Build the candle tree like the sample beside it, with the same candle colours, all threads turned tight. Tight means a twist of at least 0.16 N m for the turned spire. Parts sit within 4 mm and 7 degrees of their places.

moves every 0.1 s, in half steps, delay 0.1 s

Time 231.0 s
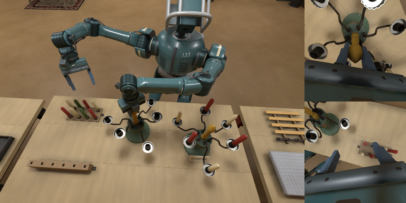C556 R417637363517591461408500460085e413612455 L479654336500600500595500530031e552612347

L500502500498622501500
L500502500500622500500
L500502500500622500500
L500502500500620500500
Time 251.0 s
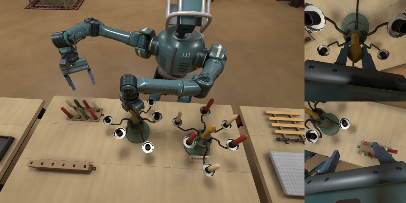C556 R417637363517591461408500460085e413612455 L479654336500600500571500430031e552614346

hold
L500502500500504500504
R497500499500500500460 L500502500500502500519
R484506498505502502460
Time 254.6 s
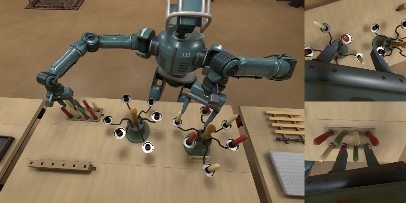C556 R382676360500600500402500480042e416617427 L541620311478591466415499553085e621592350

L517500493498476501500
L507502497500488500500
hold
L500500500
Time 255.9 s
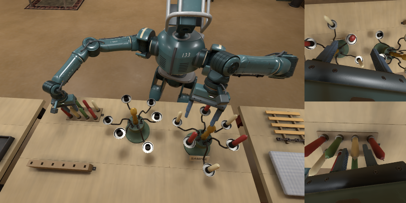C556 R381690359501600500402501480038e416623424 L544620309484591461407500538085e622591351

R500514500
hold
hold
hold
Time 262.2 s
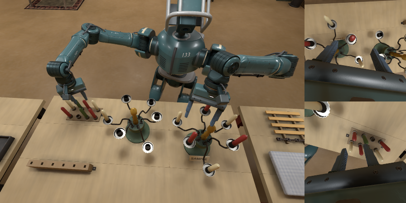C556 R405656355500600500411500455042e419605428 L544619309484591461407500538085e622591351

R398548552500520500500
R398550552501522502500
R403552549501520502500
R411548546501518502500
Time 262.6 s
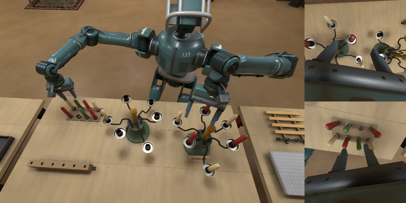C556 R381668368500600500404500470042e414614435 L544619309484591461407500538085e622591351

R423542539500516500500
R443534529500512500500
R464524519501508502500
R482514509
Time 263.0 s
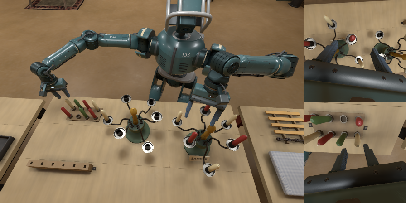C556 R369675375501600500402501479042e413618435 L544619309484591461407500538085e622591351

R493506503
hold
hold
hold
hold
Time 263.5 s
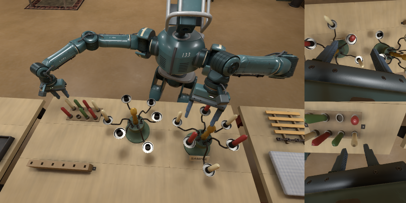C556 R367676375500600500402500480042e413619434 L544620309484591461407500538085e622591351

R502524499
R501550497e500510500
R501562497e497520499
R503560497500500500496e495532498
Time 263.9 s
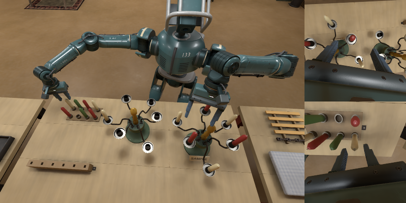C556 R367683375500600500402500480042e413621434 L544619309484591461407500538085e622591351

R502552499e496530501
R500540500500500500460e500516500
R500524500498500501460
R500514500500500500460
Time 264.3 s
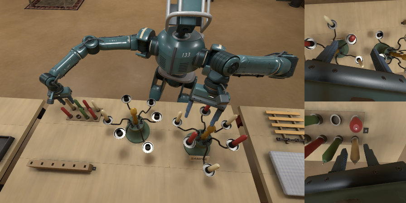C556 R368693375500600500402500480041e412626434 L544619309484591461407500538085e622591351

R498508501500500500464
R500502500
hold
hold
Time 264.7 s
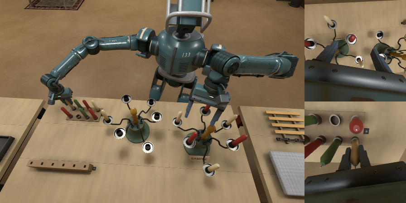C556 R368694375500600500402500480019e412627434 L544620309484591461407500538085e622591351

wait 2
R500470500
R502444506
R520446529500494500500
R543464554500486500500
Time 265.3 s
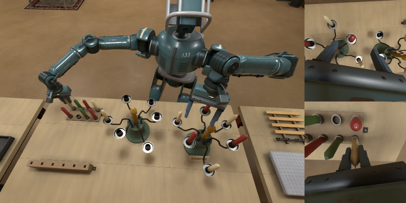C556 R368688375500600500402500480019e412624435 L544620309484591461407500538085e622591351

R571470564499476498500
R597470560501468497500
R612468550502462499500
R619466539502458499500
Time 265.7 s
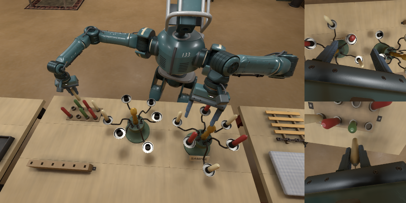C556 R385680388499600500408499461019e411625462 L544619309484591461407500538085e622591351

R619466528501456497500
R622466520501456497500
R622466514501456497500
R623466507501456497500
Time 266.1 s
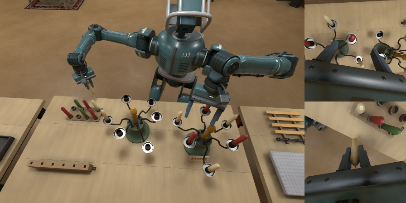C556 R407674394499600499423499437019e412627469 L544620309484591461407500538085e622591351

R625466500501456497500e500470483
R624466493502456499500e497462467
R625466489502456499500e500450451
R625468485501456497500
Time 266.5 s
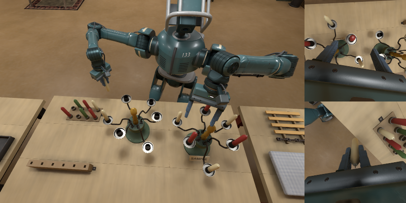C556 R433666394499600499447499415019e411622465 L544620309484591461407500538085e622591351

R622466477501456497500
R622466471501456497500
R623468464501456497500e532428397
R620468456499456498500e544430394
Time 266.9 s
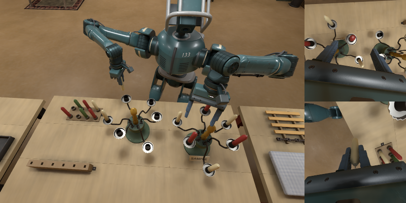C556 R459659390499600500476500403019e414609449 L544619309484591461407500538085e622591351

R616470445499458498500e555440390
R609474437501460497500e563452389
R592480433501466497500e562466402
R568488434499476498500
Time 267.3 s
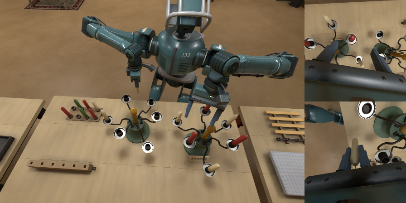C556 R485652378499600500510500401019e428595421 L544619309484591461407500538085e622591351

R540498450499486498500
R520504464499492498500
R507502480
hold
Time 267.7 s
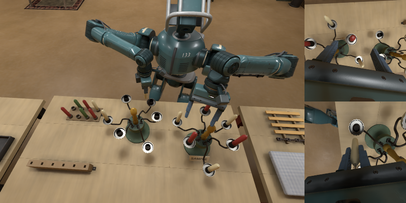C556 R493652369500600500520500402019e433594414 L544620309484591461407500538085e622591351

hold
hold
R518502502
R535504501
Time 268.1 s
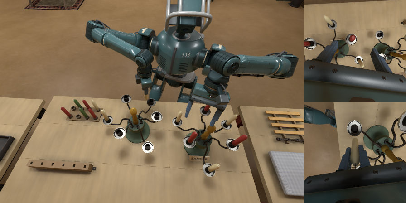C556 R494652368500600500520500402019e434594413 L544619309484591461407500538085e622591351

R539506502
R530508501
R516516502
R504524500
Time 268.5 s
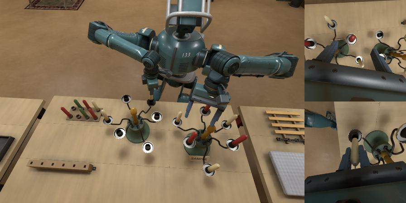C556 R500654368500600500520500402019e438593409 L544620309484591461407500538085e622591351

R500530500
R500532500e500506494
R500520500
R500508500
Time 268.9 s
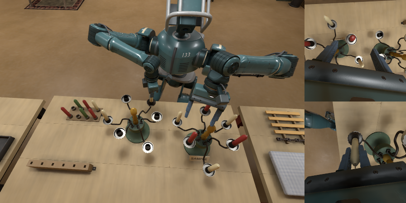C556 R500659368500600500520500402019e437595408 L544619309484591461407500538085e622590351

hold
R500504500
R500506500
R500518500
R499532498
R499536498
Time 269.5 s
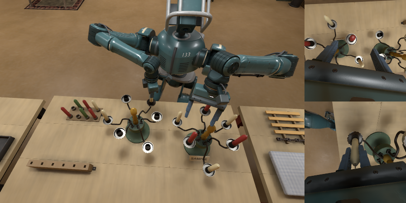C556 R500661368500600500520500402019e437595407 L544619309484591461407500538085e622591351

R499532498
R499522498
hold
R497512499
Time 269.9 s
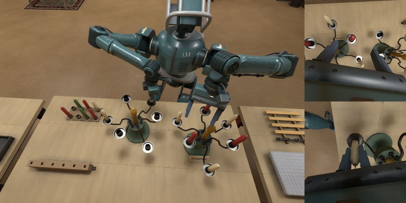C556 R501665368500600500520500402019e437597406 L544619310484591461407500538085e622591351

hold
R497512499502500499515 L503500497
L520494490
R499504498500500500500 L542488481
R502476499 L569490474
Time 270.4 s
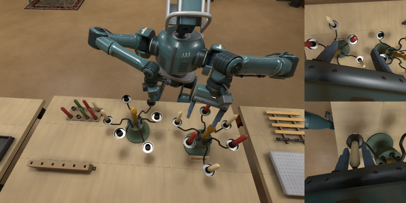C556 R500667368500600500520500402034e437598406 L547619308484591461407500538085e623591352

R501452502 L582500469
R500430500e506470519 L567508473
R493418499500502500508e505468524 L541512484
R466426496500510500500e488478535 L519508493499500498500
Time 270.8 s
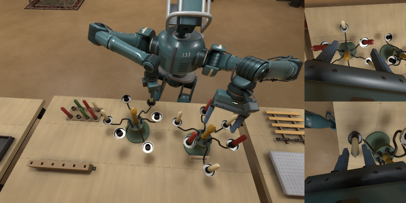C556 R500655368500600500519500402034e437594408 L561619302483591461408499538085e633597354

R431450493500522500500e468496545
R401480490500532500500e456510552
R385500488500538500500 L498500501
R381514487500540500500
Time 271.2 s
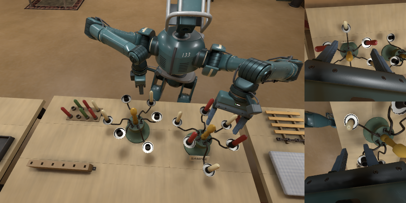C556 R481647366500600499498499400042e429594420 L563620302484591461408500538085e634598354

R381522487500538500500
R379526488501538502500
R381530487501538502500e470528538
R383534488501538502500e477524533
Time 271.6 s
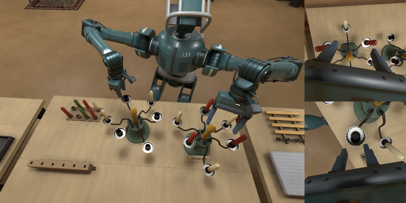C556 R458651363500600500473500404042e422600428 L562619302484591461408500538085e634598354

R383536488500538500500e481526527
R385540488500538500500
R387544487501538502500
R389548486499536503500
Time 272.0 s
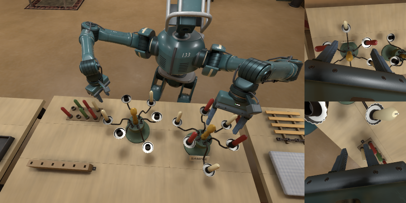C556 R433659361501600500447501415042e417606434 L563620302484591461408500538085e634598354

R396552488498534501500
R410554491500528500500
R431552493501522502500
R457544496499514503500
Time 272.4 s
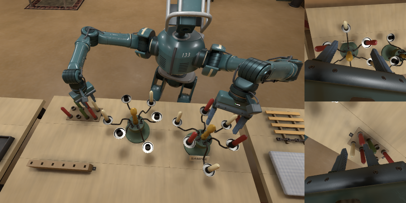C556 R411672359501600501427501431042e415614433 L562619302484591461408500538085e634598354

R479532496498508501500
R493518499
R499506498
hold
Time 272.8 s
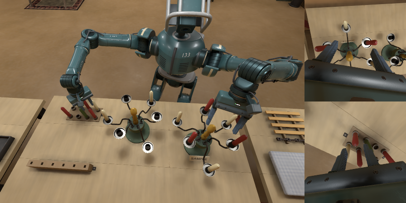C556 R408676358501600500425500434042e414616433 L563619302484591461408500538085e634598354

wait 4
R502500499
hold
hold
hold
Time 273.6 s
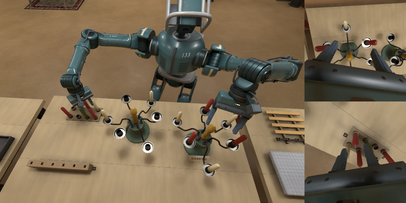C556 R409676358500600500425500434042e414616433 L563620302484591461408500538085e634598354

R499524498e501498493
R500550496e501506491
R500562496e498520490
R499560498501500502496
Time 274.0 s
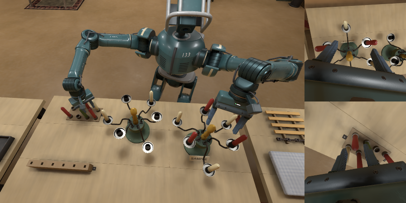C556 R409683357500600500425500434042e415616432 L563619302484591461408500538085e634598354

R499550498
R500540500500500500462
R500526500
R500514500
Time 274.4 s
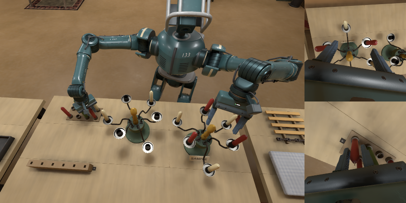C556 R409693357500600500425500434025e414620430 L563620302484591461408500538085e634598354

hold
hold
hold
R500476500
R504446500
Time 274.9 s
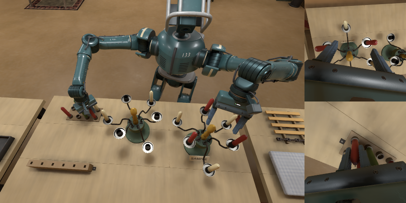C556 R409694357500600500425500434019e414621430 L563619302484591461408500538085e634598354

R526426494500494500500
R551422488500486500500
R574412481500482500500e514458488
R586404479500480500500e522450478
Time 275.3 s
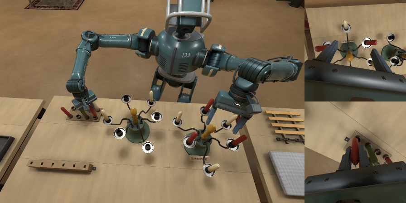C556 R414680356500600500428500430019e415616430 L563619302484591461408500538085e634598354

R590402477500478500500
R592404478500476500500
R594406477502476499500
R596406477501476497500
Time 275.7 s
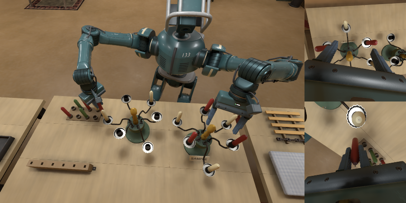C556 R433659351499600500440499420019e420606425 L563620302484591461408500538085e634598354

R596410477499476498500
R598412476500476500500e554450457
R600416475500476500500e562450456
R605416473500474500500
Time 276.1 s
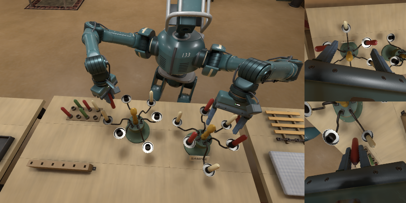C556 R456637345500600500458500409019e433593414 L562619302484591461408500538085e634598354

R610424473500472500500
R612432473500472500500
R616450471499472498500
R618474472499470498500
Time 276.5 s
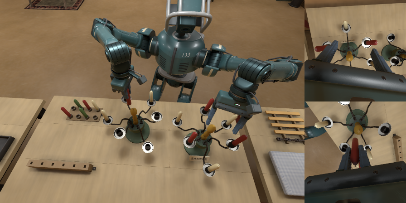C556 R477623340499600500475500403019e446588405 L563620302484591461408500538085e634598354

R596522477500476500500e557500464
R566562482500484500500
R533570491499492498500
R511556496
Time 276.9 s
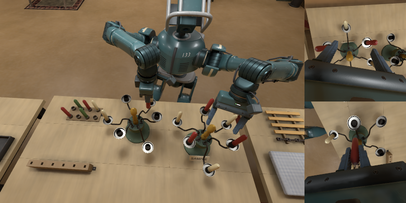C556 R498626335500600500492500400019e459588397 L563619302484591461408500538085e634598354

R502528499
R500508500500500500500
hold
hold
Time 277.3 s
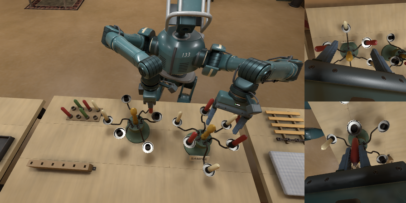C556 R499633335500600500493500400019e457591396 L563620302484591461408500538085e634598354

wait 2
R518500497
R535502495
R538506493
R530510494
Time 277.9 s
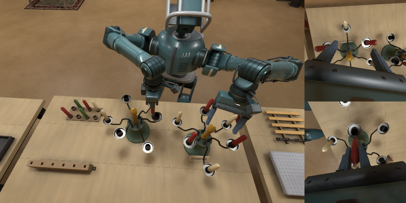C556 R504633334500600500494500400019e461591394 L563620302484591461408500538085e634598354

R517516495
R506522498
R500526500
R498526501
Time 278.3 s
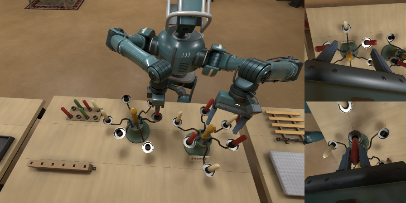C556 R507637333500600500494500400019e462592392 L563620302484591461408500538085e634598354

R498518501
hold
hold
hold
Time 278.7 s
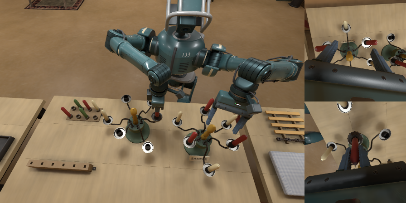C556 R507640334501600500493500400019e461593392 L563619302484591461408500538085e634598354

R497518499
R497530499
R497534499
R496530500
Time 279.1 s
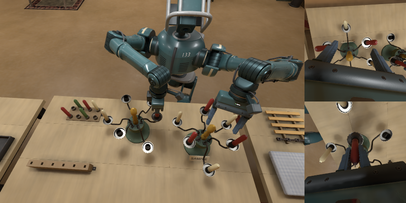C556 R507643333501600500494500400019e460594392 L563619302484591461408500538085e634598354

R496520500
R496514500
hold
R496514500
R496514500501500502515
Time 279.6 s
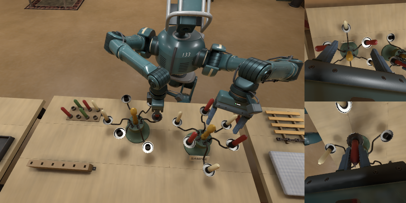C556 R507645334501600500494500400019e459595391 L563619302484591461408500538085e634598354

hold
hold
hold
R500494500
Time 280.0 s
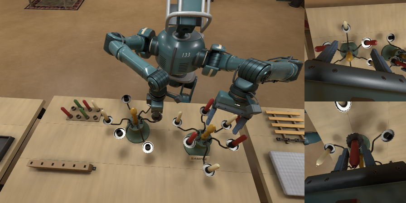C556 R507647334500600500494500400034e459596391 L563619302484591461408500538085e634598354

R500476500
R500454500
R501430502e522470511
R495418504500500500508
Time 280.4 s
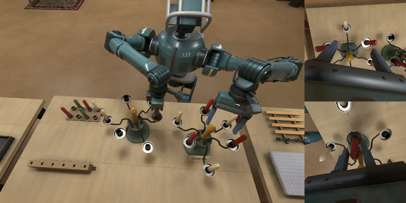C556 R507640333500600500493500400034e460594392 L562619302484591461408500538085e634598354

R464440512500510500500
R430472524500518500500
R401504533500526500500
R391524539500530500500
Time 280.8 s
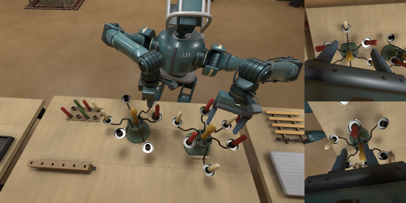C556 R497629337500600499485500401042e457589397 L563620302484591461408500538085e634598354

R391536539502530499500e416510559
R391540539502530499500
R391542539501530502500
R390546537501528502500
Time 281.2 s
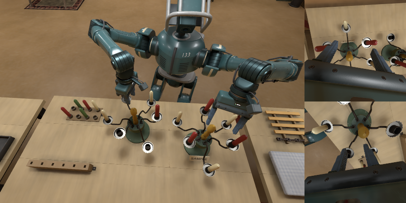C556 R470638347500600500460500408042e435593413 L563619302484591461408500538085e634598354

R390548537500528500500
R394548538500528500500e447530562
R393550539501530502500e455528561
R394548538501528502500e460532557
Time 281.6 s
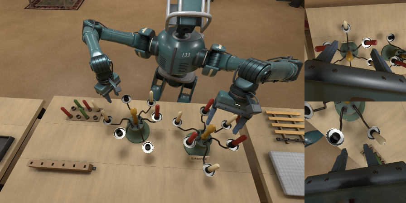C556 R447649355500600500441500419042e423600426 L563620302484591461408500538085e634598354

R394550538500528500500e462536556
R394552538500528500500e467538552
R394554538502528499500e474536547
R394554538502528499500
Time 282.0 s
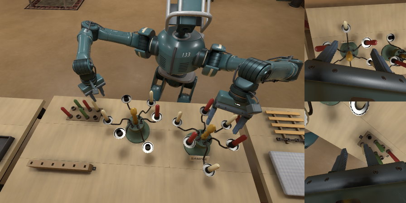C556 R427659362500600500427500431042e417606435 L563619302484591461408500538085e634598354

R397552534501528502500
R400552536499528503500
R414548532501524502500
R429542526500518500500
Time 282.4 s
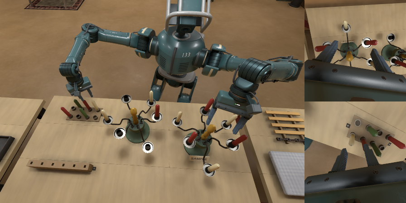C556 R403671371500600500414500449042e412615445 L562619302484591461408500538085e634598354

R450530516500512500500
R470520510501508502500
R486510503
R496504501500502500500
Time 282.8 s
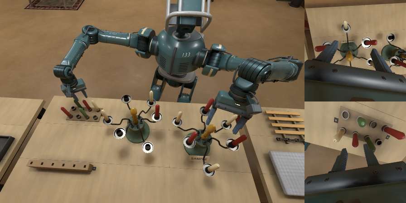C556 R395676373500600500411500455042e412618446 L563620302484591461408500538085e634598354

hold
hold
R500524500
R502548499
